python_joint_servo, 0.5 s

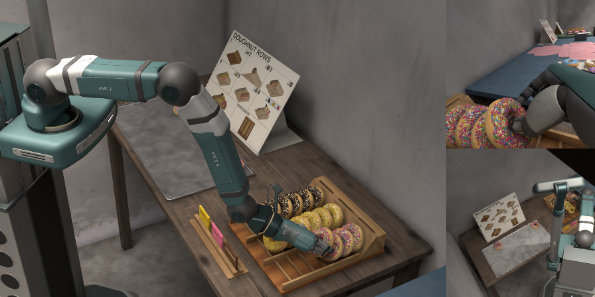R joints 0 75 85 -47 57, 766 42 869, 60 51 -62, 73 -66 17, 13, tips 15 27 124, 15 65 125, 7 44 64. Torso joints 753. Base. Camera 836 -1046 1903, -25 78 -57, 95 31 1
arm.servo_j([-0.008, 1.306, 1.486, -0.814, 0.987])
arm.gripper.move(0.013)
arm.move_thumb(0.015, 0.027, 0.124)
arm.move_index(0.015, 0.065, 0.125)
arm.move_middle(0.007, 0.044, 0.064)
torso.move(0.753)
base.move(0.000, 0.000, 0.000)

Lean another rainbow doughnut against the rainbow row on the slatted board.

arm.servo_j([-0.006, 1.336, 1.463, -0.821, 0.985])
arm.gripper.move(0.000)
arm.move_thumb(0.015, 0.033, 0.123)
arm.move_index(0.016, 0.059, 0.123)
arm.move_middle(0.007, 0.044, 0.065)
base.move(0.000, 0.000, 0.001)
